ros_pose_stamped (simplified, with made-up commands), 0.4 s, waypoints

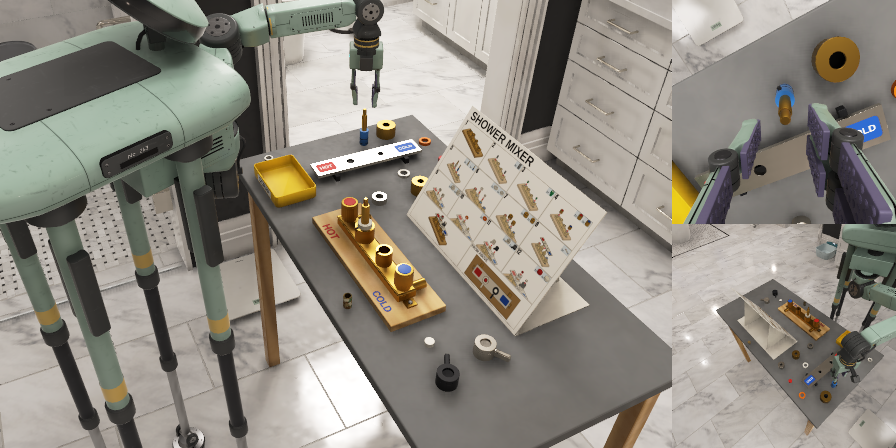R 774 72 145, 0 0 -100, 69 -72 0, 37. Base. Camera -396 -980 1022, 55 54 -64, 70 -71 0
pose: {position: {x: 0.7738, y: 0.0716, z: 0.1449}, orientation: {x: 0.927, y: 0.375, z: 0.000, w: 0.000}}
gripper: {position: 0.0366}
base: {forward: 0.0000, left: 0.0000, turn_left: 0.000}

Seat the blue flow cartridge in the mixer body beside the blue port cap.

pose: {position: {x: 0.7745, y: 0.0709, z: 0.1381}, orientation: {x: 0.927, y: 0.374, z: 0.000, w: 0.001}}
gripper: {position: 0.0316}
